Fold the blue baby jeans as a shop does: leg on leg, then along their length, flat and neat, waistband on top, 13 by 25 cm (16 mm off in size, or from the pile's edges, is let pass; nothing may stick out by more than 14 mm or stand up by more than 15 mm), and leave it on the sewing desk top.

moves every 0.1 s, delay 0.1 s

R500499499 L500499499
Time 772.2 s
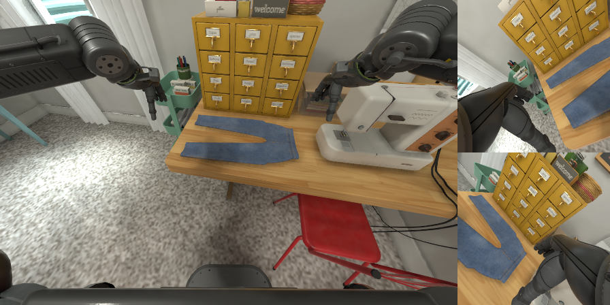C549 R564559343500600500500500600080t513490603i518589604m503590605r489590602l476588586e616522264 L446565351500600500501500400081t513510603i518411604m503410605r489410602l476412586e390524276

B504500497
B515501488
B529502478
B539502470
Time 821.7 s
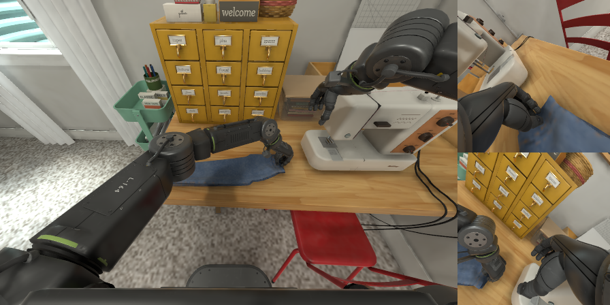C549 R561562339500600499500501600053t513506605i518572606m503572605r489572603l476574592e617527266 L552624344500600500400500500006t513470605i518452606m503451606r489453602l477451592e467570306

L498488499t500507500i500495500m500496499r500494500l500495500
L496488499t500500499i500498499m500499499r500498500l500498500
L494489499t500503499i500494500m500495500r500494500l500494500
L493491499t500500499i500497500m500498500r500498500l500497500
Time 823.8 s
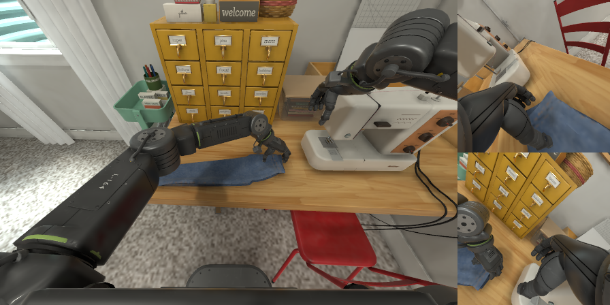C549 R561562339500600499500501600053t513506605i518572606m503572605r489572603l476574592e617528266 L545619344503600500400503501066t513500604i518422605m503421605r489421602l477421590e457568308

L492504498
L491507499
L492508499
L495509499
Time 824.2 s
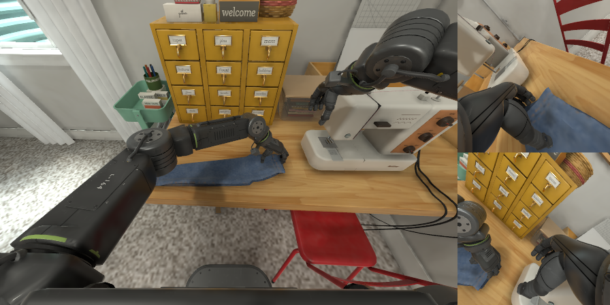C549 R561562339500600499500501600053t513506605i518572606m503572605r489572603l476574592e618527266 L543621344503600501400503500066t513500604i518422605m503421605r489421602l477420590e455569308

L497508499
L498505499
hold
hold
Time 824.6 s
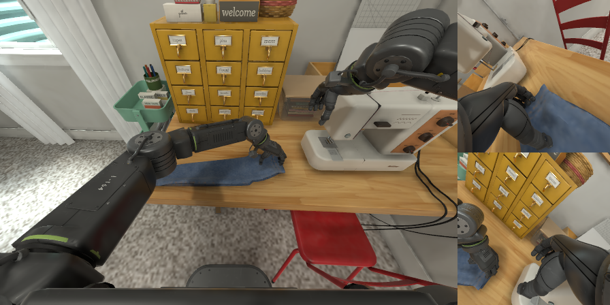C549 R561562339500600499500501600053t513506605i518572606m503572605r489572603l476574592e617528266 L542624343503600501400503500066t513500604i518422605m503421605r489421602l477420590e454571308

hold
L499500499
L499502499
L499504499
L499504499
L499504499
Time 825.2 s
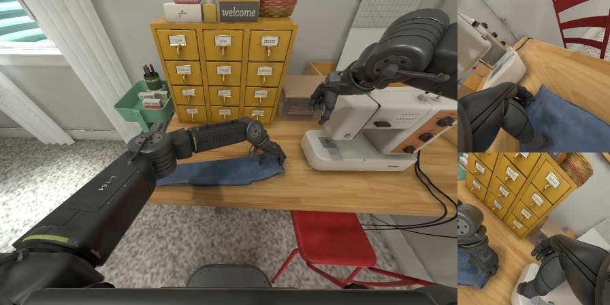C549 R561562339500600499500501600053t513506605i518572606m503572605r489572603l476574592e617528266 L542625344503600501400503500066t513500604i518422605m503421605r489421602l477420590e454571308

L499504499
L499504499
hold
L499503499
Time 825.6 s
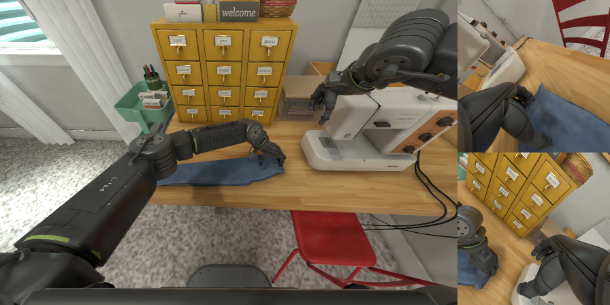C549 R561562339500600500500501600053t513506605i518572606m503572605r489572603l476574592e618528266 L542626344503600501400503500067t512500604i518421605m503421605r489421602l477420590e455572308

Lt500499500
L499504499
hold
Lt500496500i500503500m500501500r500505500l500504502
L497503499t501491501i500505501m500502500r500506500l500505502
Lt501483501i500509501m500505500r500506500l500505502
L496504499t501475499i500513500m500507500l500503501
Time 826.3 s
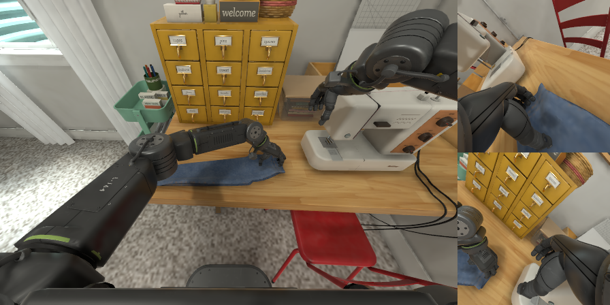C549 R561562339500600499500501600053t513506605i518572606m503572605r489572603l476574592e618528266 L542626344503600501400503500065t512499604i518422605m503422605r489425602l477424591e455572308

L496504499t502469496i499517499m500509500
L496504499t502471494i499516498m500509499r500504500l500504500
L496504499i500515498m500511499r500509500l500509500
L495503500t501494499m500509500r500513500l500512499
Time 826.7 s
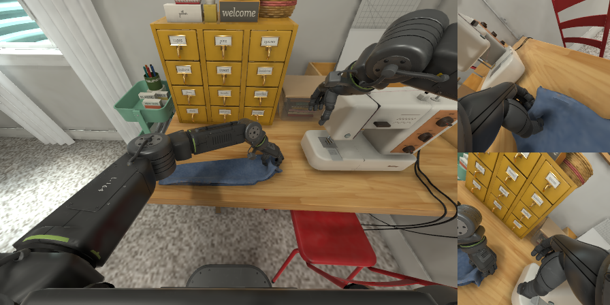C549 R561562339500600499500501600053t513506605i518572606m503572605r489572603l476574592e618528266 L541626344503600501400503500024t513471602i517436605m503432604r489430602l477429592e454572308

L495503500t500501500i500507499r500509500l500508500
L495503500t500509503i500499501m500500501r500501500l501500500
L495503499t499516503i500494501m500496501r500495500l500495500
L494503499t499517503i500493501m500495501r500494500l500494500
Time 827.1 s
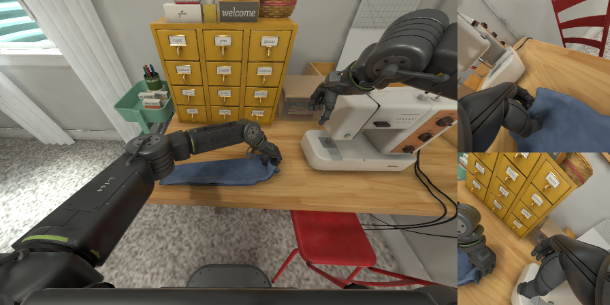C549 R561562339500600499500501600053t513506605i518572606m503572605r489572603l476574592e617528266 L540626344504600501400504500022t513473603i517440604m503437605r489438602l477437592e453572308

Lt499516502i500493501
Lt500513501i501494501m500497501
L498504500i501497500m500501500r500501500l500501500
L497504500i501498500r500502500
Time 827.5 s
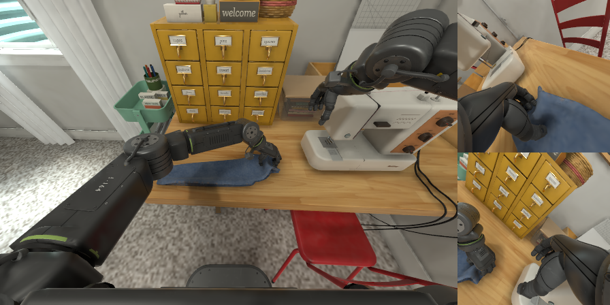C549 R561562339500600500500500600053t513506605i518572606m503572605r489572603l476574592e618528266 L539626344503600501400503500040t512486605i518434605m503433605r489433602l477432592e452572308

L496504499t501500500i500499500m501500500r500505500l500504500
L495504499t501491499i500504500m500502500r500505500l500505500
L495504499t501481496i499509499m500505499
L495504499t503472492i499515497m500508498
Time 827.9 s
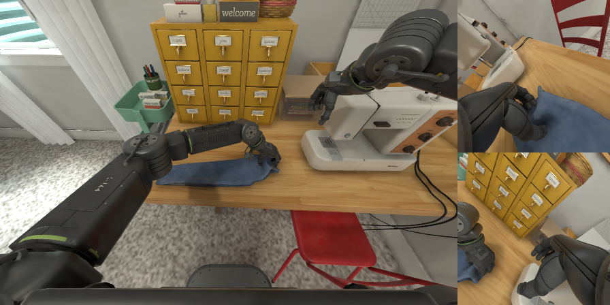C549 R561562339500600499500501600053t513506605i518572606m503572605r489572603l476574592e617528266 L538626344503600501400503500037t513483604i518435605m503434605r489437602l477436592e451572308

L495504499t503473490i500516496m500509498r500503500l500503500
L495503500t502481493i500514497m500508499r500505500l500504500
L495503500i500512497m500507499r500506500l500505500
L495504499t502489496l500504500
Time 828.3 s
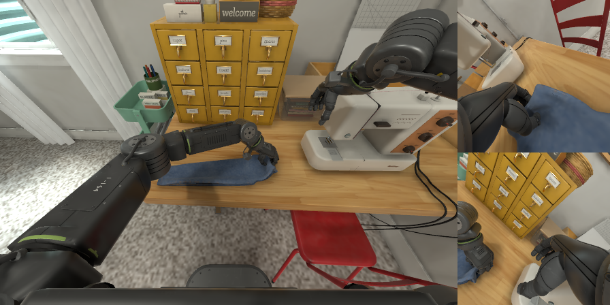C549 R561562339500600499500501600053t513506605i518572606m503572605r489572603l476574592e618528266 L537626344503600501400503500009t514464600i518443604m503441604r489441602l477440592e450573308

Lt501492497i500511498r500504500l500504500
Lt501495499i500510499m500505500r500504500
Lt501498500i500508499m500504500l500502500
L497504499t500500501i500507499r500504499l500502500
Lt500501501i500505499l500503500
